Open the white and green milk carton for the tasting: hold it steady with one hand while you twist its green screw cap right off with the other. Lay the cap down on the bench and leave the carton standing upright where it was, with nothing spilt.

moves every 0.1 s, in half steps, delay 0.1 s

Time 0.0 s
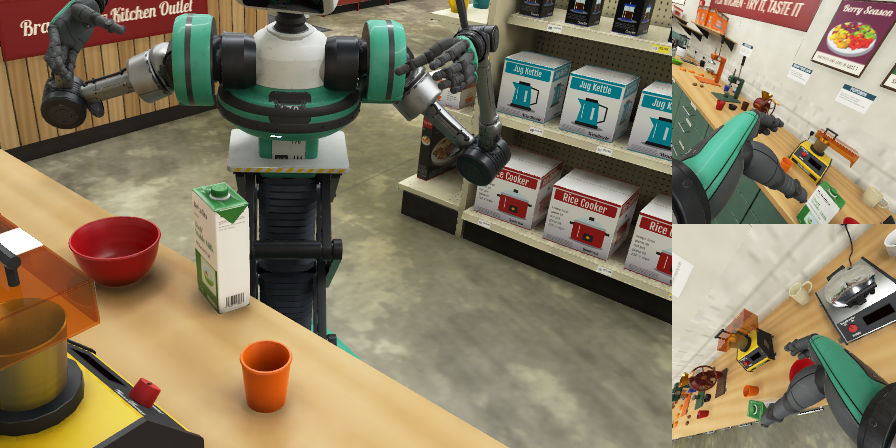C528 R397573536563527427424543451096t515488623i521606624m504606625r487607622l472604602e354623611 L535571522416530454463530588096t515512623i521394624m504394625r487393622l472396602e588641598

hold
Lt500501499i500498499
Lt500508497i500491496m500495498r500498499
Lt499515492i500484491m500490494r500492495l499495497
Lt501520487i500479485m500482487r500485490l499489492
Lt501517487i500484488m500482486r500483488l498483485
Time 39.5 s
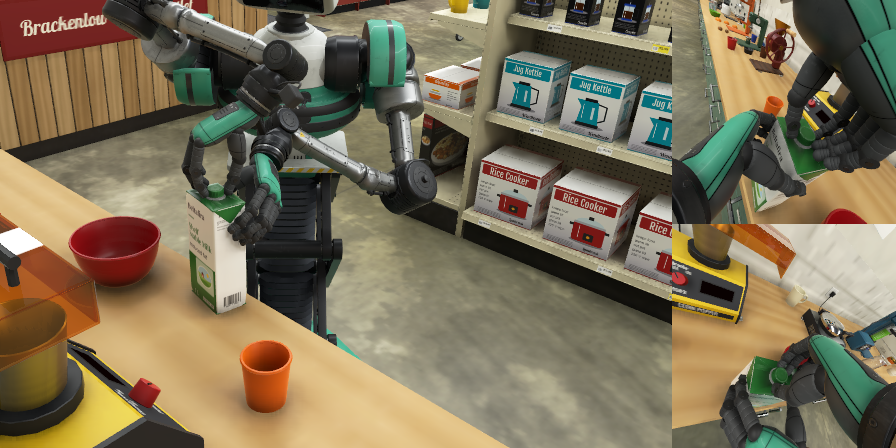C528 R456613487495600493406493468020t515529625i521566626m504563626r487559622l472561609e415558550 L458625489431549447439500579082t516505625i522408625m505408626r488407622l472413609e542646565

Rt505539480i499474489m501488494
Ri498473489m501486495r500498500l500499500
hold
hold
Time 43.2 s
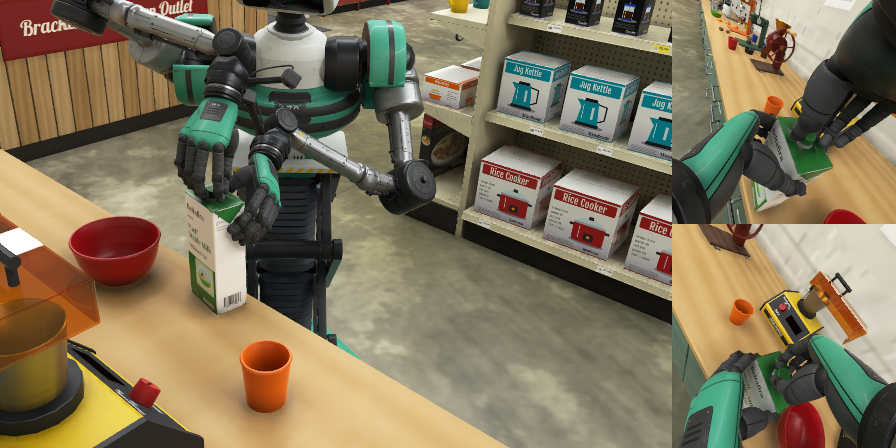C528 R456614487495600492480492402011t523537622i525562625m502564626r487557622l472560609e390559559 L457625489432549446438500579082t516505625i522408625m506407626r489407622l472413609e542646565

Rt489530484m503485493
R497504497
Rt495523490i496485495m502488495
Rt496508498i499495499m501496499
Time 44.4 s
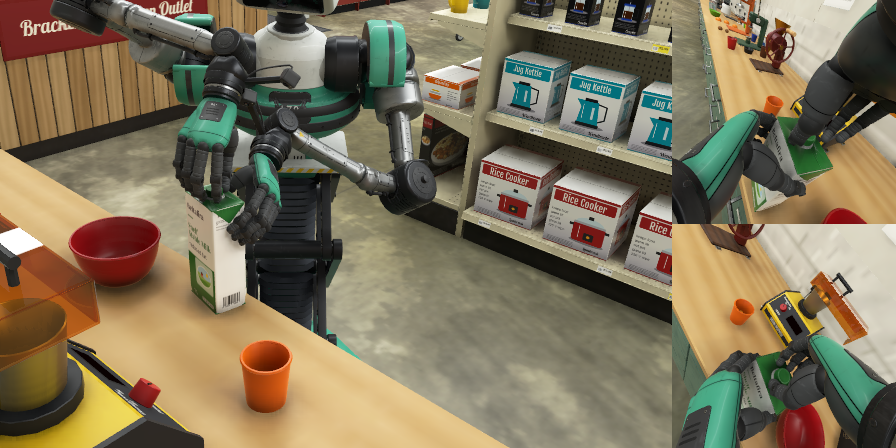C528 R456614487495600493481492402029t522528623i524571625m503573625r487569622l472571609e389559559 L457625489431549447439500579082t515505625i522408625m506408626r489407622l472413609e542646565

R498504500t490488501i498501500m501500500
R497504497507500496500t492491501i498500500
R497502497515500491500t495495500
R497502497513500491500t498498500
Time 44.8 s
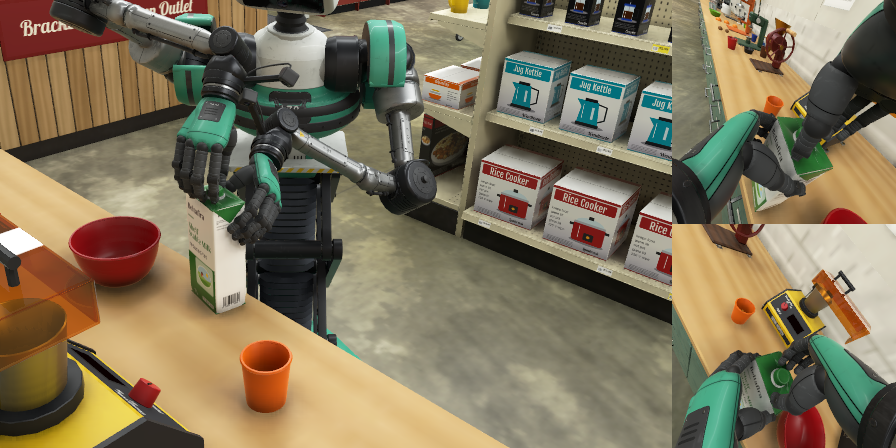C528 R456614487497600496480496402044t511514624i521573625m504573625r487573622l472575609e389559559 L457625489431549447439500579082t515505625i522408625m506408626r489407622l472413609e542646565

R499500498505506495500t502504500
R500502500500536500500t505507500e532482494 Lt496456499i499528498m499518498
R500502500500568502500t505507500
R500502500500584502500
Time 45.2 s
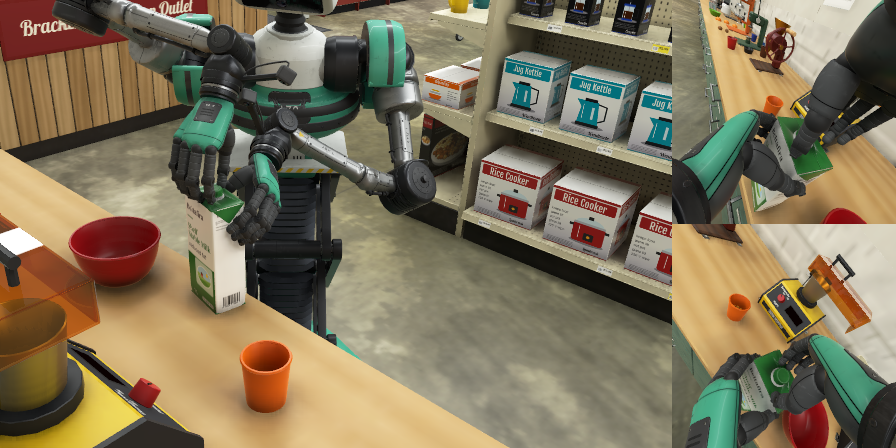C528 R455614487501600500471500404042t512516624i521573625m504573625r487573622l472575609e391559558 L457625489431549447439500579082t515505625i522408625m505407626r489407622l472413609e542646565

R500502498500586500500
R500502498502588500500
R500502498502588500500
R502500499501586502500m500499500
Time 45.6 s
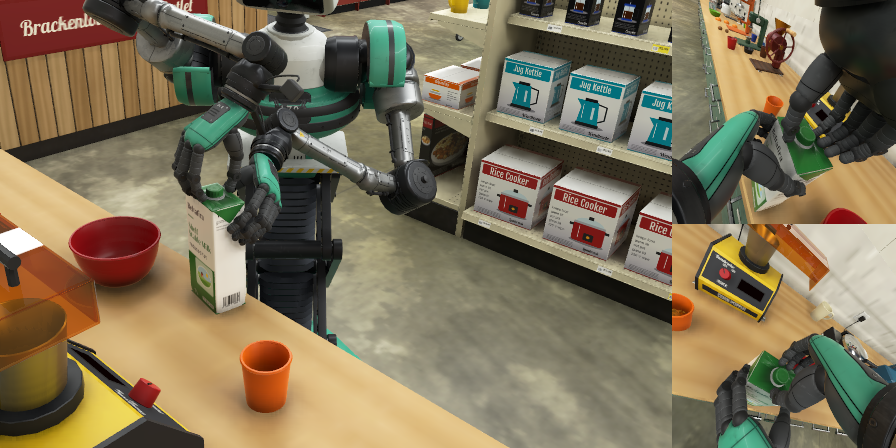C528 R455614487501600500420500439037t515520624i521573625m504573625r487573622l472575609e406557553 L457625489431549447439500579082t515505625i522408625m505408626r489407622l472413609e542646565

R502500499500580502500e573516481
R502502500500552500500
hold
R498502500
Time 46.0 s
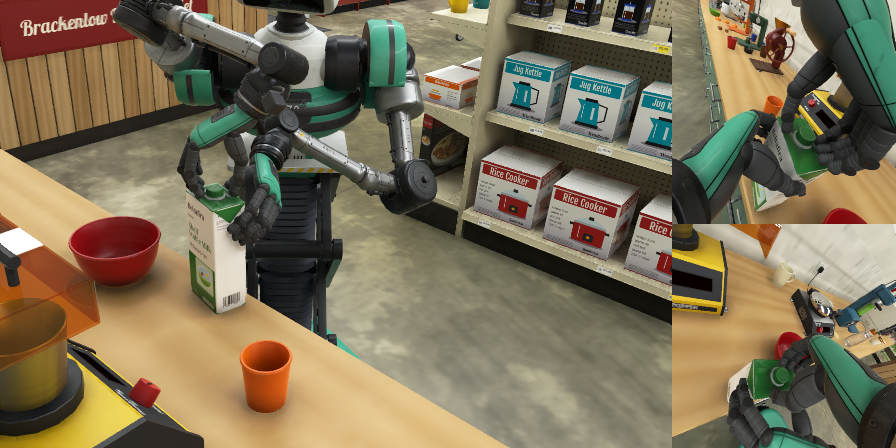C528 R456614487500600500401500489037t515521624i521573625m504573625r487573622l472575609e420559549 L457625489431549447439500579082t515505625i522408625m505408626r489407622l472413609e542646565

hold
Rt500502500i500497500m500498500r500496500l501497500 Lt497456499
Rt500508500i500492500m500492500r500491500l501491500
R500500498t500512500i500488500m500488500r500487500l500488500
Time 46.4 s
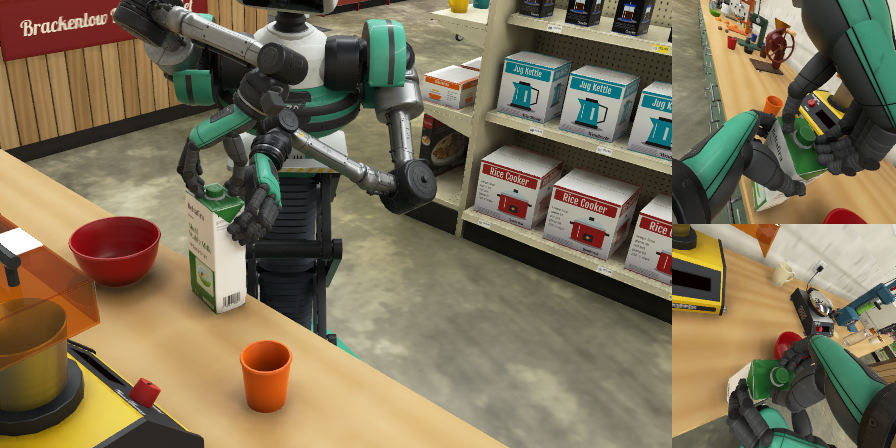C528 R456614487500600500401500489034t515522624i521571625m504572625r487571622l472573609e420560549 L457625489431549447439500579082t515505625i522408625m505408626r489407622l472413609e542646565

R501502496t500511500i500489500m500488500r500494500l500490500
Rt501500500i500500499m500495500r500495499l500495500
Rt501508498i500494498m500499499r500496500l500497500
Rt503525491i499486495m501495497l500498500
